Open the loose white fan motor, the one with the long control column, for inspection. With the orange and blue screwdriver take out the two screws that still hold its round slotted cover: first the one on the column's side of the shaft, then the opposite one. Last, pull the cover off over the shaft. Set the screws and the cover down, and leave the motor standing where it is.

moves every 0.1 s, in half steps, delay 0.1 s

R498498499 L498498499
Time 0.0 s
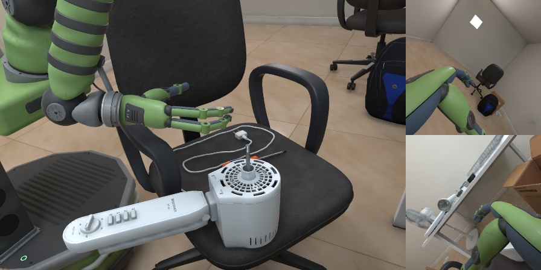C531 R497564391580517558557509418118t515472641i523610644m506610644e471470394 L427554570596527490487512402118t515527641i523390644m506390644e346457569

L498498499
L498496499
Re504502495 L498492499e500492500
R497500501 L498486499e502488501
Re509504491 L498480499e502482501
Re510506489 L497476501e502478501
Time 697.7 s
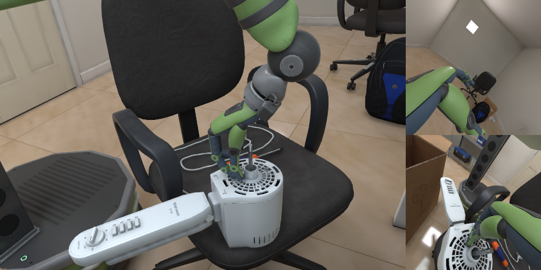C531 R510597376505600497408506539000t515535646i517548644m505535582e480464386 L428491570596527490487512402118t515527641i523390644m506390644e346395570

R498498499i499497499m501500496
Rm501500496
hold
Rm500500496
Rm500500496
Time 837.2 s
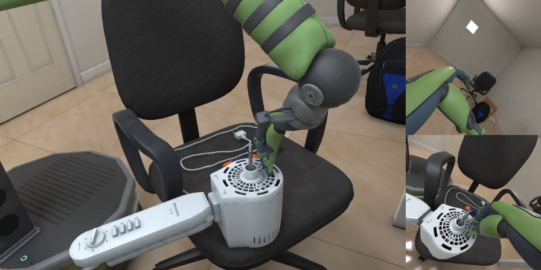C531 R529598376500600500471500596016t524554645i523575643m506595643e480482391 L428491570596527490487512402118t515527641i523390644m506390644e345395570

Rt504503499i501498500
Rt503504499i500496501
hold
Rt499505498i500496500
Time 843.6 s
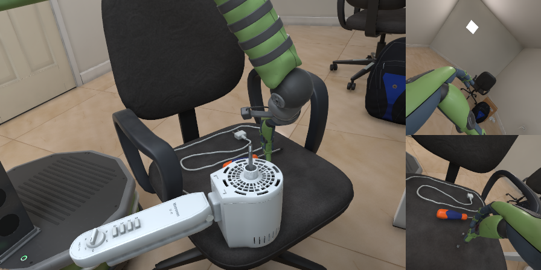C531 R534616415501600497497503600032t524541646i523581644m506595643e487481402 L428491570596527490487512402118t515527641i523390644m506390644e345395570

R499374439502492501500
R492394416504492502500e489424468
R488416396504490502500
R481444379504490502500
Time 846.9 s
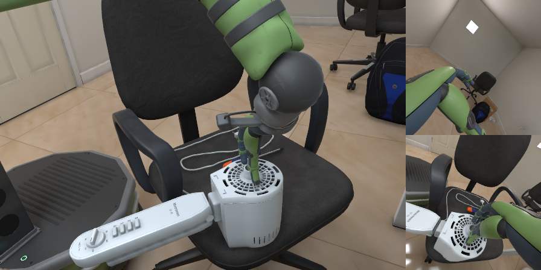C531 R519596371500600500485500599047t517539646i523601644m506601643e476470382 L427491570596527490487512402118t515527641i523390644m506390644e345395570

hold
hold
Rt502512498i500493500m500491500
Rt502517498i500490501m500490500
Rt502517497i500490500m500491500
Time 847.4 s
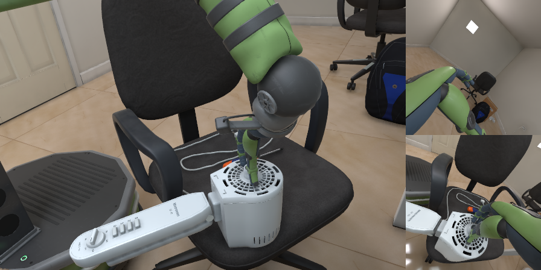C531 R518597371500600500485500599043t518541646i523599644m506599643e476470382 L428491570596527490487512402118t515527641i523390644m506390644e345395570

Rt502512498i500490500m500492500
Rt502509498m500493500
Rt502512497i499490500m500492500
Rt502513496m500492500
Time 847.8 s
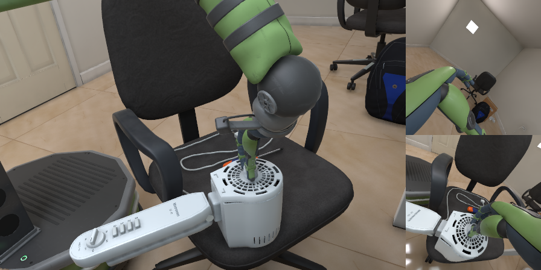C531 R518597371500600500485500599019t520555644i524590644m506589644e476470382 L428491570596527490487512402118t515527641i523390644m506390644e345395570

Rt501512496i499490499m501491499
Rt500512496m501490498
Rt499512496
Rt498512496i499490499m501490498
hold
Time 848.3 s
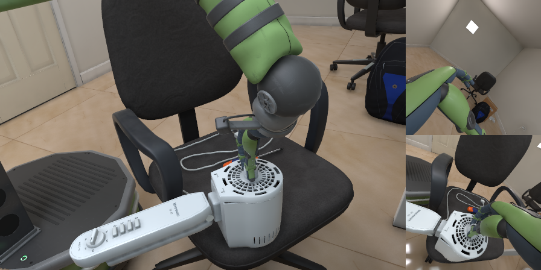C531 R518597371500600500485500599018t520553644i523587644m506586644e476470382 L428491570596527490487512402118t515527641i523390644m506390644e345395570

hold
R498498499
R498496499
R498494499
R498490499
R498484499
R498480499
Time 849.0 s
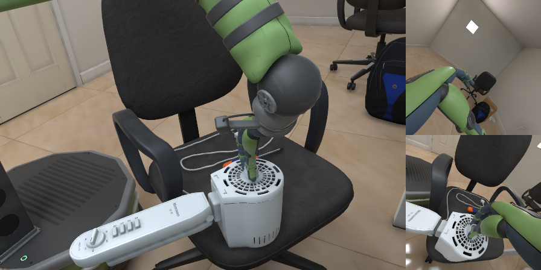C531 R518596371500600500485500599018t518552644i523586644m506586644e476470382 L428491570596527490487512402118t515527641i523390644m506390644e345395570

R498474499
R498470499
R497468501
R497472501
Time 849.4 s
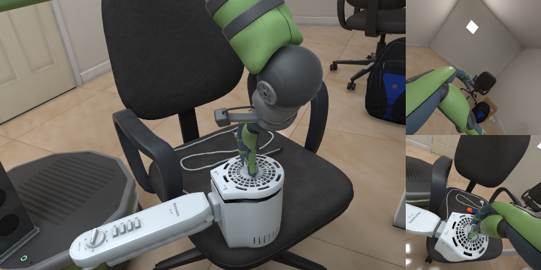C531 R518593370500600500485500599018t518552644i523586644m506586644e476466382 L428491570596527490487512402118t515527641i523390644m506390644e345395570

hold
hold
R500494500
hold
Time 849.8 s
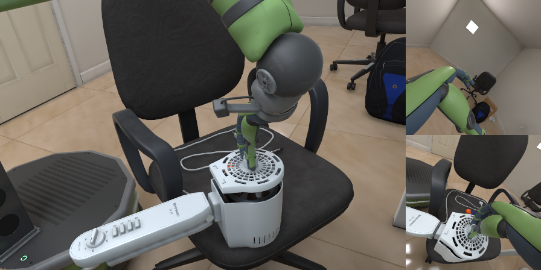C531 R518590371500600500485500599018t518552644i523586644m506586644e476463381 L428491570596527490487512402118t515527641i523390644m506390644e345395570

hold
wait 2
R497474501
R497448501
R497420501
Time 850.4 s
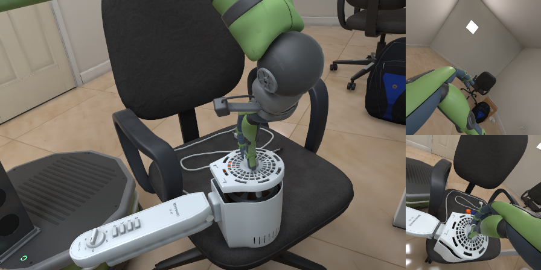C531 R518589371500600500485500599018t518552644i523586644m506586644e476462381 L428491570596527490487512402118t515527641i523390644m506390644e345395570

R496406503
R496402503
R500410504502502501500
R507430512502510501500
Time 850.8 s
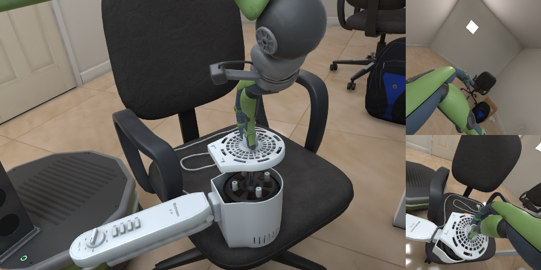C531 R518576371500600499485501599018t518552644i523586644m506586644e476449381 L428491570596527490487512402118t515527641i523390644m506390644e345395570

R516454526502522501500
R529474541500534500500
R535488551500542500500e508472515
R541496558500546500500
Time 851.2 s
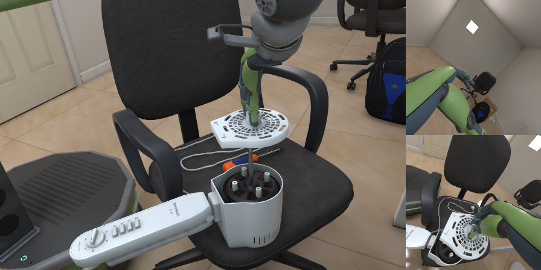C531 R520567374500600500494500600018t518552644i523586644m506586644e475440382 L428491570596527490487512402118t515527641i523390644m506390644e345395570

R543502559500548500500
R544506560501548498500
R544510560501548498500
R543518559501548498500
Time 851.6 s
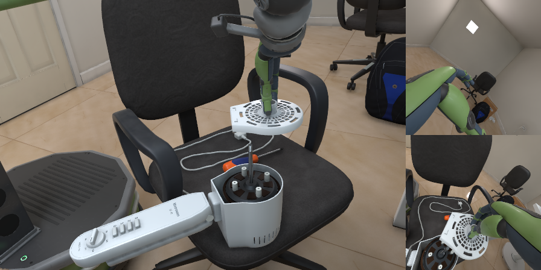C531 R528568383500600500519501598018t518552644i523586644m506586644e477436384 L428491570596527490487512402118t515527641i523390644m506390644e346395570

R543524559500548500500
R541532558500548500500
R541538558500548500500
R541544558501548498500
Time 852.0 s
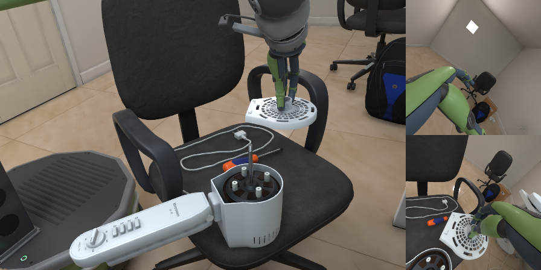C531 R535571393500600500545501590018t518552644i523586644m506586644e478437386 L428491570596527490487512402118t515527641i523390644m506390644e346395570

R539548557501548498500
R539556557501548498500
R540564555501548498500
R536580553500548500500
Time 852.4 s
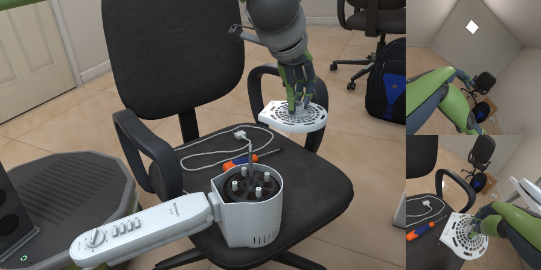C531 R541578401500600500564500577018t518552644i523586644m506586644e479442386 L428491570596527490487512402118t515527641i523390644m506390644e346395570

R534592548500546500500
R527606540500540500500
R521614530499532497500
R513620520499522497500
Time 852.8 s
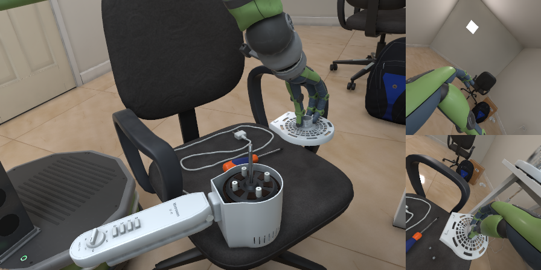C531 R547593410499600500583501556018t518552644i523586644m507586644e478458383 L428491570596527490487512402118t515527641i523390644m506390644e346395570

R506622510499516497500
R503614504499510497500
R501602503501508498500
R501584503501506498500
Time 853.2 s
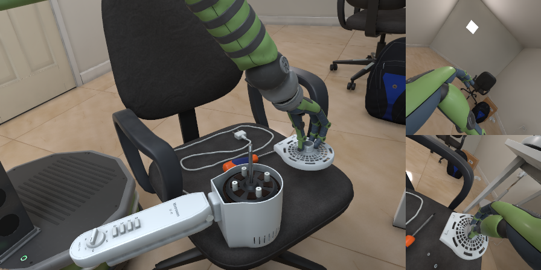C531 R549613413499600500589501546018t518552644i523586644m507586644e474481383 L428491570596527490487512402118t515527641i523390644m506390644e346395570

R499566502
R499542502
hold
R500504500
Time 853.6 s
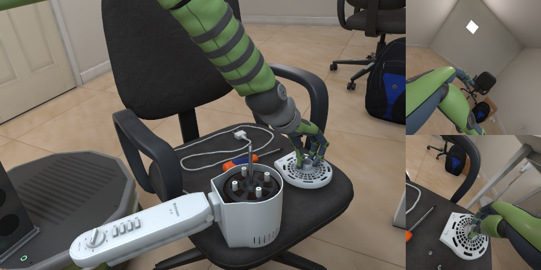C531 R549625413500600500590500544018t518552644i523586644m507586644e474492389 L428491570596527490487512402118t515527641i523390644m506390644e346395570

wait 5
R498496499
hold
hold
R500498500
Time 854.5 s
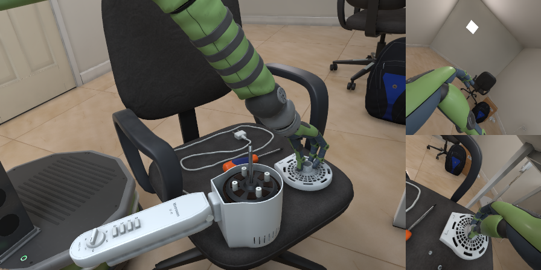C531 R549626413500600500590500544018t518552644i523586644m507586644e474493389 L428491570596527490487512402118t515527641i523390644m506390644e346395570

R500504500e506502510
R500508500e507506512
R498510499e506508514
R498510499e505510513
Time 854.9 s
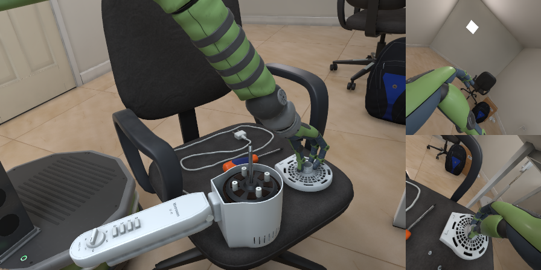C531 R550627413500600500590500544018t518552644i523586644m507586644e475493390 L428492570596527490487512402118t515527641i523390644m506390644e345395570

R497508501e504508511
R498508499e504508511
R498506499e503506508
Re502504505
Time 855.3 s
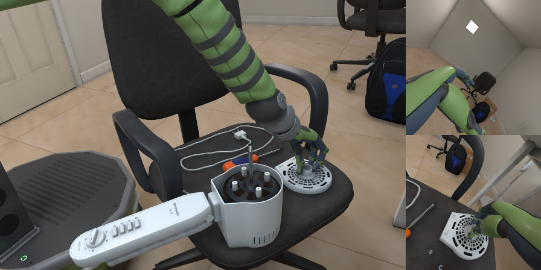C531 R550629413500600500590500544018t518552644i523586644m507586644e475494392 L428492570596527490487512402118t515527641i523390644m506390644e345395570

hold
hold
hold
Rt500481502i500510500m500510501
Rt501481502i499510500
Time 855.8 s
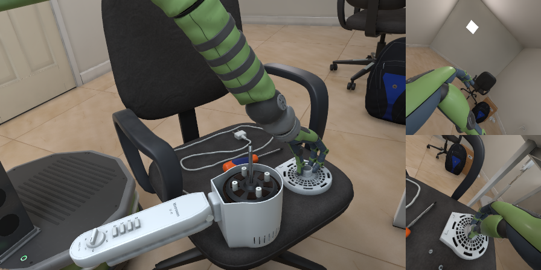C531 R550629413500600500590500544019t518552644i523586644m507586644e475495392 L428491570596527490487512402118t515527641i523390644m506390644e345395570

Rt502481502i498510500m500510501
Rt499491500i499510499m500509500
Rt498499500i501507500m500506499
Rt498503500i502504500
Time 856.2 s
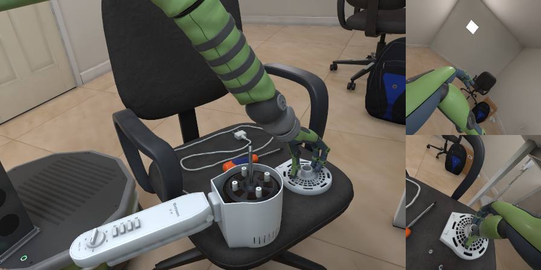C531 R550629413500600500590500544052t519532646i522600644m507599645e475495392 L428491570596527490487512402118t515527641i523390644m506390644e345395570

Ri501500500
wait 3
R498472499t498479500i492477500m498466491
R497442501t497462498i492483500m499433446
R496406503503494495500t498461497i494493500m501440439
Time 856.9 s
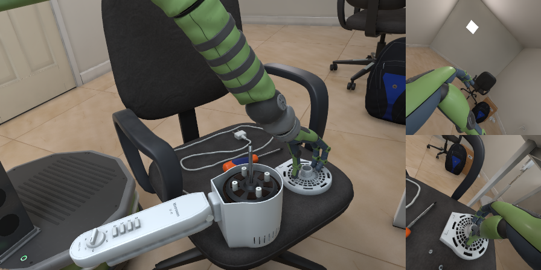C531 R550629413500600500590500544048t517532647i521596644m506593643e475495392 L428491570596527490487512402118t515527641i523390644m506390644e345395570

R489386508509488491500t499470497i498511500m501473453
R487382514514478485500t500481500i500514500m501496484e473414436
R482388518519470480500t500490499m500499496e483414452
R480398519522466477500t500492498e492420467
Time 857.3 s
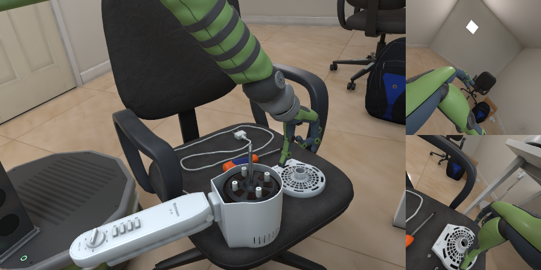C531 R549613414504600503587495548059t515490645i515594644m506534582e470484381 L428491570596527490487512402118t515527641i523390644m506390644e345395570

R480404519523466476500e494430475
R480408519523466476500e494438479
R481410520523464476500e490452480
R481412520523464476500e490454484
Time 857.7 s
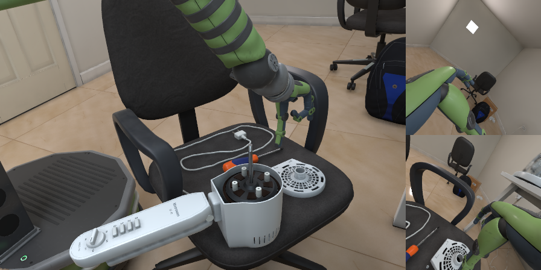C531 R547600417514598514577480560069t515482643i515598644m506533581e468472375 L428491570596527490487512402118t515527641i523390644m506390644e346395570

R480414517522466477500t501500499
R482418518521468479500
R486426515520470481500
R487438514517474484500
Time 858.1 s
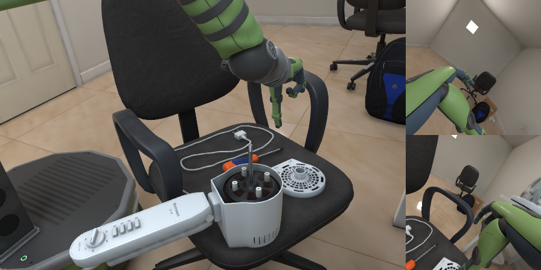C531 R545584422523592531559461571068t515483643i515598644m506533581e467465372 L428491570596527490487512402118t515527641i523390644m506390644e346395570

R490450511513480486500
R492466507509488491500
hold
hold
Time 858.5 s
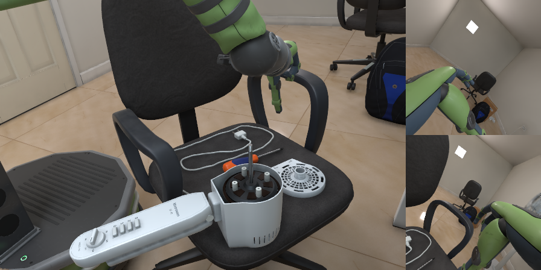C531 R544575424526587541546451574068t516483643i515598644m506533581e466462372 L428491570596527490487512402118t515527641i523390644m506390644e346395570

hold
hold
hold
hold
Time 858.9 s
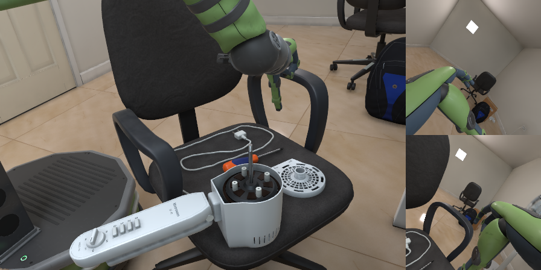C531 R543574424526587542545450574068t516483643i515598644m506533581e466462371 L428491570596527490487512402118t515527641i523390644m506390644e346395570

hold
hold
hold
hold
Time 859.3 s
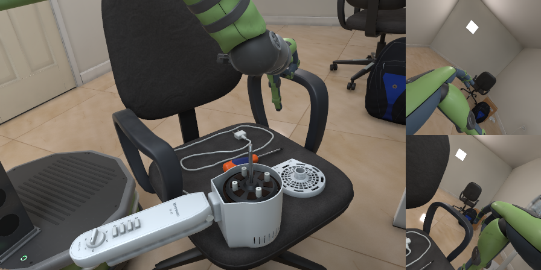C531 R543574424526587542546450574068t516483643i515598644m506533581e466462371 L428491570596527490487512402118t515527641i523390644m506390644e346395570

done
